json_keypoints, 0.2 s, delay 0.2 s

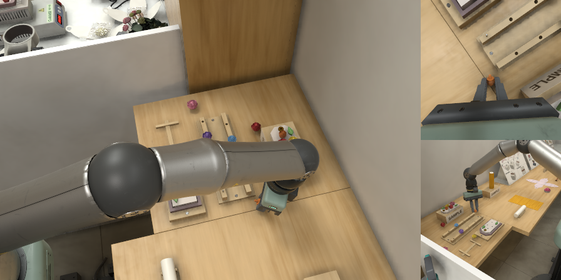R 93 -594 817, 13 20 -97, 87 -49 1, 17. Camera -297 -404 1684, 56 -11 -82, -23 -97 -4
{"arm": {"points": [78.1, -618.6, 933.3, 77.1, -585.4, 816.5, 109.6, -603.5, 817.0]}}

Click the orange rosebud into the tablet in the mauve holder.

{"arm": {"points": [77.9, -609.5, 976.2, 77.1, -581.9, 858.5, 102.2, -596.3, 858.5]}}
